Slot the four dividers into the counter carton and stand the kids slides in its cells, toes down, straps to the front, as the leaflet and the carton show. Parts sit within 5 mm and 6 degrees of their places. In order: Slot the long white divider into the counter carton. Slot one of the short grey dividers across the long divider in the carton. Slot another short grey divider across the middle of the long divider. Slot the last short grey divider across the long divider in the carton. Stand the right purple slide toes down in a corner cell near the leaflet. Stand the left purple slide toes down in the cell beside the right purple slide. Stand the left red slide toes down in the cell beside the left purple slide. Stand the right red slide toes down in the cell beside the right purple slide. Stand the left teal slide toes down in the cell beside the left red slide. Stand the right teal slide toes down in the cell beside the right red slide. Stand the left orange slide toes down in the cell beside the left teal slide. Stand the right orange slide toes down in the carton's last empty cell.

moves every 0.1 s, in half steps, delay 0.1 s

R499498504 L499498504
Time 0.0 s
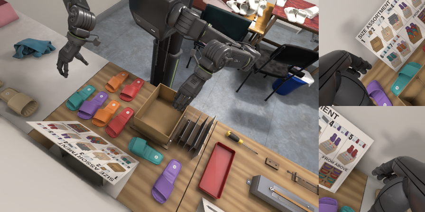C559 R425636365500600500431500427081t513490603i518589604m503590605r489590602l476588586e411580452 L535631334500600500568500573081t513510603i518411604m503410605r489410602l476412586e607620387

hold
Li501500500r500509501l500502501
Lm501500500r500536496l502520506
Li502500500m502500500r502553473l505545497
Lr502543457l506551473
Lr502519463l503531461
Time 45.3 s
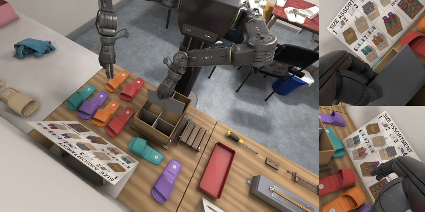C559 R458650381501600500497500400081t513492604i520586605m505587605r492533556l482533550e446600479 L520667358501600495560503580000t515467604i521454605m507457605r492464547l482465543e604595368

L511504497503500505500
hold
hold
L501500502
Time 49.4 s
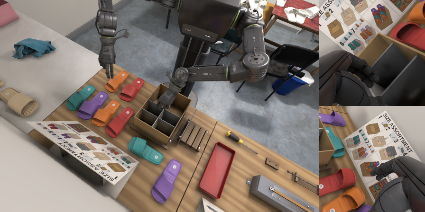C559 R458650381501600500497500400081t513492604i520586605m505587605r492533556l482533550e446600479 L523682356497600496568505573022t513478605i520444605m505443606r492466555l482467550e611609365

L554478480500550498500
L555486478500552498500
L554490480500554498500
L552492480500554498500
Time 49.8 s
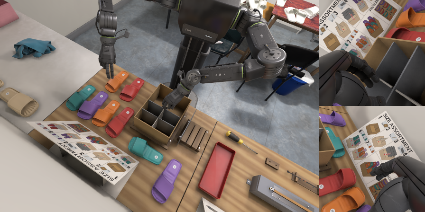C559 R458650381501600500497500400081t513492604i520586605m505587605r492533556l482533550e446600479 L530679353498600497585504552022t513478605i520444605m505443606r492466555l482467550e621603365

L552492480500552498500e534460506
L553492478500552498500e542486504
L551490477500552500500e551516502
L553492478500554500500e559544502
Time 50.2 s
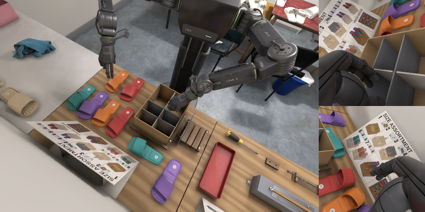C559 R458650382501600500497500400081t513492604i520586605m505587605r492533556l482533550e446600479 L538678350498600498596502526022t513478605i520444605m505443606r492466555l482467550e628600366

L552492480502554500500
L552492480502554500500
L552490482502556500500
L554492482500556500500
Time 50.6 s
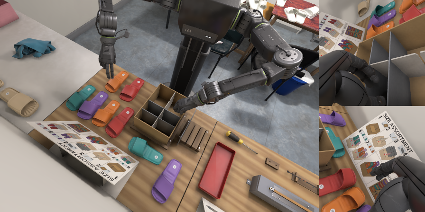C559 R458650381501600500497500400081t513492604i520586605m505587605r492533556l482533550e446601479 L546677346498600499600502499022t513478605i520444605m505443606r492466555l482467550e637608366

L554494482500556498500
L554494480500554498500
L554494480500554498500e496522499
L552500480500552498500e494516501
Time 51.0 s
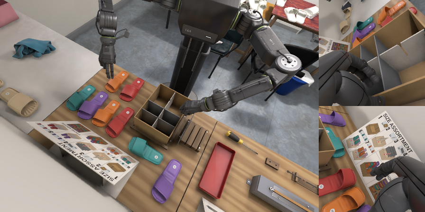C559 R458650381501600500497500400081t513492604i520586605m505587605r492533556l482533550e446600479 L554676343499600499595501470022t513478605i520444605m505443606r492466555l482467550e640614367

L541520485500540498500e486520499
L529540491500526498500e484526498
L515538496500514500500
hold
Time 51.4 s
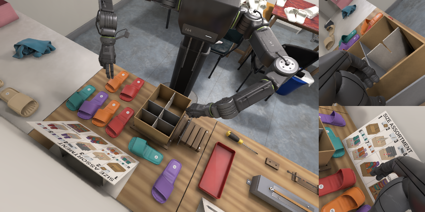C559 R458650381501600500497500400081t513492604i520586605m505587605r492533556l482533550e446600479 L560679341500600500587500451022t513478605i520444605m505443606r492466555l482467550e638617367

hold
L503502503
hold
hold
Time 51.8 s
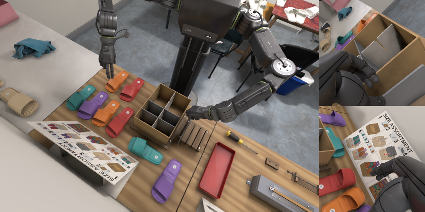C559 R458650381501600500497500400081t513492604i520586605m505587605r492533556l482533550e446600479 L560681340499600500586500449022t513478605i520444605m505443606r492466555l482467550e638618367

L499518504
L499538504500500498500
L499552506
L499554504
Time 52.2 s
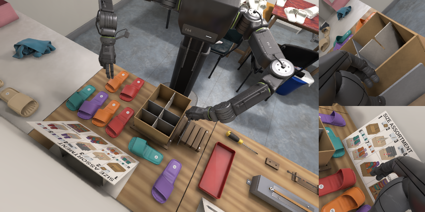C559 R458650381501600500497500400081t513492604i520586605m505587605r492533556l482533550e446600479 L560685341500600500586500449022t513478605i520444605m505443606r492466555l482467550e637620367

L501552502
L501544502
L501530502
L501516502
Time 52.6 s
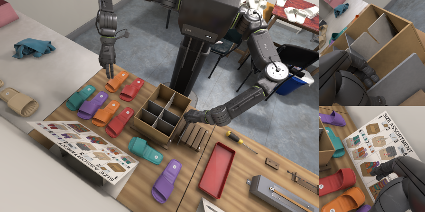C559 R458650381501600500497500400081t513492604i520586605m505587605r492533556l482533550e446600479 L560693341500600501586500449022t513478605i520444605m505443606r492466555l482467550e635625367

hold
Lt500496500i500502500m500503500
Lt500494500i500505500m500506500
hold
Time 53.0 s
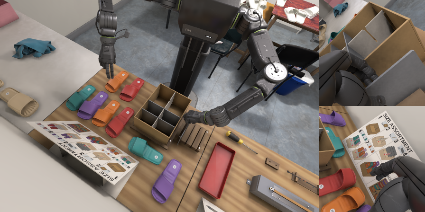C559 R458650381501600500497500400081t513492604i520586605m505587605r492533556l482533550e446600479 L560694341500600500586500449016t513475605i520446605m505446606r492466555l482467550e635625367

Lt500495500i500505500m500506500
Lt500495500i500505500m500506500
Lt500495500i500505500m500506500
Lt500495500i500505500m500506500
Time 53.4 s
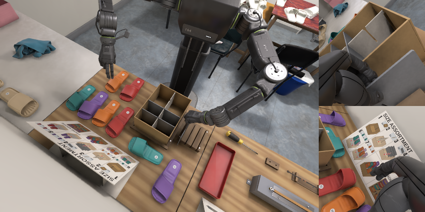C559 R458650381501600500497500400081t513492604i520586605m505587605r492533556l482533550e446600479 L560694341500600500586500449004t513469605i520452605m505454606r492466555l482467550e635625367

Lt500494500i500505500
Lt500497499i500502500m500502499
Lt501491496i499503498m500504497r500500499l500500499
Lt501486494i498505497m499507495r500500497l500500498
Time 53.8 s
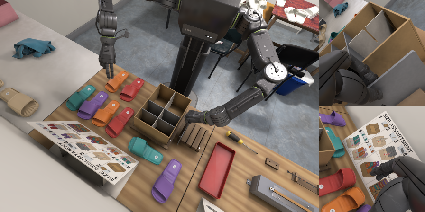C559 R458650381501600500497500400081t513492604i520586605m505587605r492533556l482533550e446600479 L560694341500600500586500449000t513467605i520455606m505455606r492466555l482467550e635625367

Lt502484493i498506497m499508495
L501494502t502485494l501500498
L501466502r500500498l501500498e501476496
L501434502r500500498
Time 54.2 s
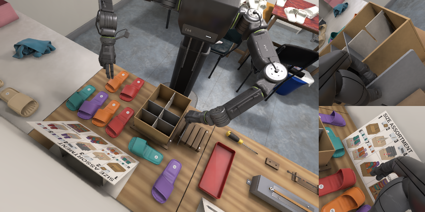C559 R458650381501600500497500400081t513492604i520586605m505587605r492533556l482533550e446600479 L560693341500600500586500449000t513466604i519455605m505455605r492466552l483467547e635625367

L502396500r500500498l500500498
L501372502
L503358503r500500498l500500498e517432498
L501354502e514432501
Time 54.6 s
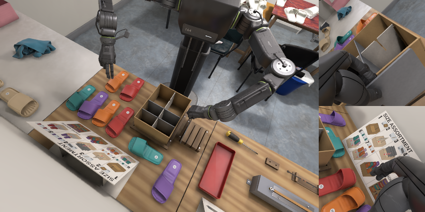C559 R458650381501600500497500400081t513492604i520586605m505587605r492533556l482533550e446600479 L560676341500600500586500449000t513466604i519455605m505456605r492467550l482467545e639615367

L496358507500494500500e512428503
L490370514500484500500t501486494r500499498l500499499
L482406524500470500500
L474444531500460502500
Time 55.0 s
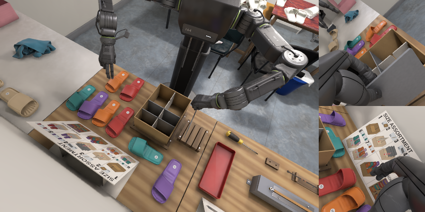C559 R458650381501600500497500400081t513492604i520586605m505587605r492533556l482533550e446600479 L558655342500600499589499455000t513466604i519455605m505456605r492466548l482466544e641605368

L471474536500454502500
L468490538501450504500
L468496538501450504500t501486495r499499499l500499499
L466498537501448504500e502462507
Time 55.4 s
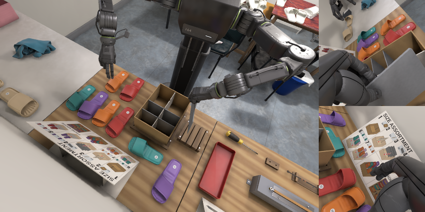C559 R458650381501600500497500400081t513492604i520586605m505587605r492533556l482533550e446600479 L553653347500600499598500479000t513466604i519455605m505456605r492465547l482466543e644601369

L468496538499448504500
L468496538499448504500
L468496540499450504500
L468498538499450504500
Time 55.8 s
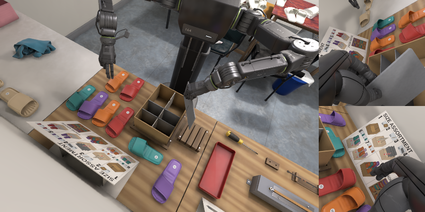C559 R458650381501600500497500400081t513492604i520586605m505587605r492533556l482533550e446600479 L548652352499600498600501507000t513466604i519455605m505456605r491465547l482465543e643593370

L468498538501450504500e463440508
L470498538501448504500
L470498538501448504500
L470498538499448504500
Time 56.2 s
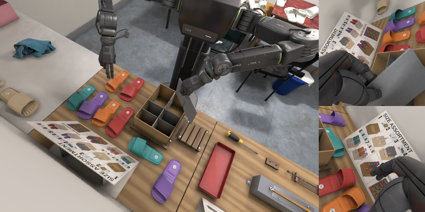C559 R458650381501600500497500400081t513492604i520586605m505587605r492533556l482533550e446600479 L543652358498600498594503534000t513466604i519455605m505456605r491465547l482465543e637584371

L468496538499448504500
L467496535499448504500
L467496535499448504500
L467496535499448504500e429492497
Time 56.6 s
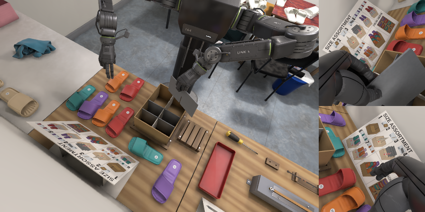C559 R458650381501600500497500400081t513492604i520586605m505587605r492533556l482533550e446600479 L538652363497600497581504558000t513466604i519455605m505456605r491465547l482465543e629583370

L466496537499448504500e424490500
L468498540499448504500e417490505
L468502538497452503500
L469508536496458499500
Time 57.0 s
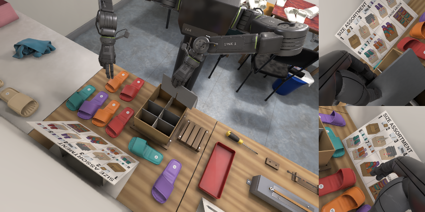C559 R458650381501600500497500400081t513492604i520586605m505587605r492533556l482533550e446600479 L532652369497600495562506578000t513466604i519455605m505456605r491465547l482465543e617581371

L473520528493470494500
L478530522492482490500
L486528515
L494518509495496495500
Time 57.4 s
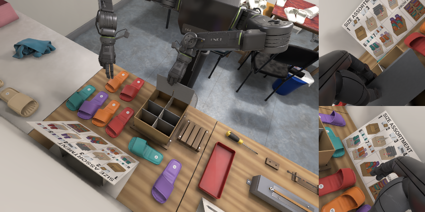C559 R458650381501600500497500400081t513492604i520586605m505587605r492533556l482533550e446600479 L528656372501600492552506585000t513466604i519455605m505456605r491465547l482465543e606582372

hold
hold
hold
hold
L504512499502506500500
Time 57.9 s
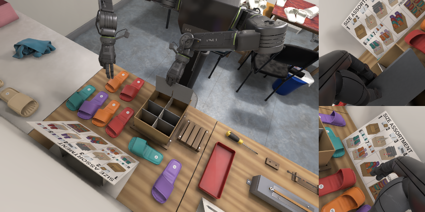C559 R458650381501600500497500400081t513492604i520586605m505587605r492533556l482533550e446600479 L528657373502600491551507586000t513466604i519455605m505456605r491465547l482465543e604583372

L505526497502510500500
L505530497502510500500
L504526499
L502522500
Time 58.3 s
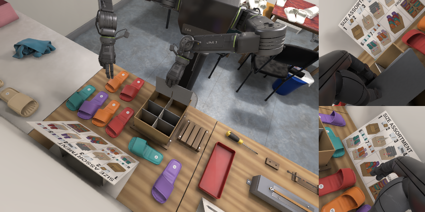C559 R458650381501600500497500400081t513492604i520586605m505587605r492533556l482533550e446600479 L528660372502600491555506584000t513466604i519455605m505456605r491465547l482465543e605585371

L501518502
L494514507e487506501
L492510508
L492512508501502502500
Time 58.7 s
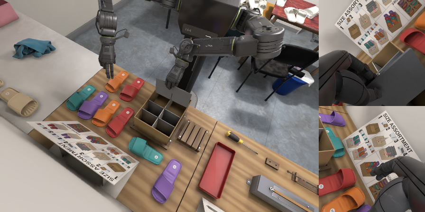C559 R458650381501600500497500400081t513492604i520586605m505587605r492533556l482533550e446600479 L528663372502600492555506583000t513466604i519455605m505456605r491465547l482465543e603587371

L497514503
L504516501503500505500
L511516498502500507500t500486494m500507497r500499500
L515516496504500509500
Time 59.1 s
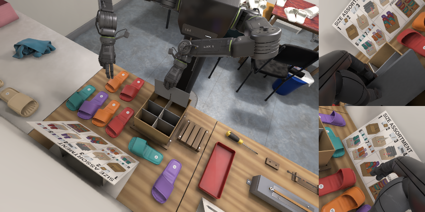C559 R458650381501600500497500400081t513492604i520586605m505587605r492533556l482533550e446600479 L527665373501600493556506583000t512466604i519455605m505456605r491465547l482465543e603589370

L516514494506500510500
L514510495
hold
hold
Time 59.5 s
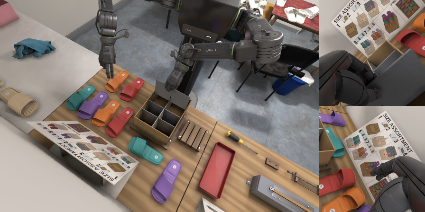C559 R458650381501600500497500400081t513492604i520586605m505587605r492533556l482533550e446600479 L528668372496600495555506583000t512466604i519455605m506456605r491464547l482465543e607591369

L504500501
hold
hold
L504518501498498501500
L504538501498496501500
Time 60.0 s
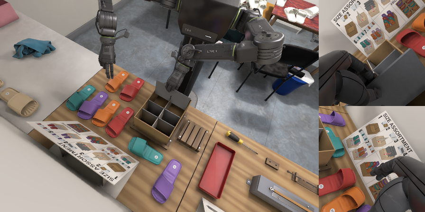C559 R458650381501600500497500400081t513492604i520586605m505587605r492533556l482533550e446600479 L529668372496600495555506583000t512466604i519455605m506456605r491464547l482465543e607591369

L502558500
L502570500
L502580500e492578490
L504586501e492580492
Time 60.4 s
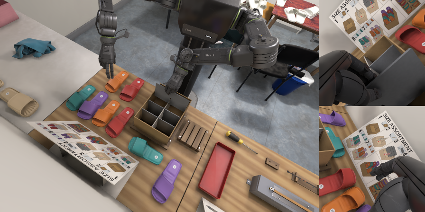C559 R458650381501600500497500400081t513492604i520586605m505587605r492533556l482533550e446600479 L528677372496600494554507584000t512466604i519455605m506456605r491464547l482465543e605599367

L504588501e493580494
Re501494496 L504580501e494578499
Re499504496 L503564503e500570498
L503546503t500490496i500504498m499506497e504558501
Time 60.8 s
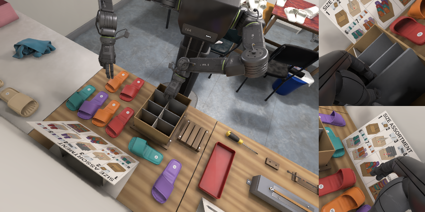C559 R458650381501600500497500400081t513492604i520586605m505587605r492533556l482533550e446600479 L529690372496600495554507584000t512466604i519455605m506456605r491464547l482465543e604612367

L504528501t500496499i500501500m500502499e504538501
Lt500501500i500499500m500499500
Lt500501500i499499500m500499500
Lt500502500i500498500m500498500
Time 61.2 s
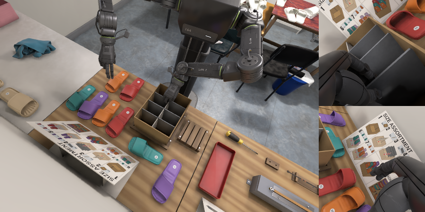C559 R458650381501600500497500400081t513492604i520586605m505587605r492533556l482533550e446600479 L529695372496600494554507584001t512468604i520454605m506454606r491464547l482465543e605616367

Lt500502500i500497500m500497500
Lt500505500i500494500m500493500r500501501l500501501
Lt500509500i500491500m500490500r500502503
Li500493500r500501505l500502504
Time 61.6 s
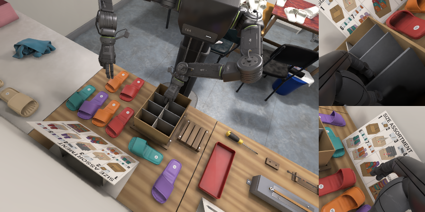C559 R458650381501600500497500400081t513492604i520586605m505587605r492533556l482533550e446601479 L529695372496600494554507584010t512471604i519449605m506449606r491465548l482465543e605616367

Lr500501504
hold
Lr500500502l501500501
Lr500500502l501500501
Ll501500501
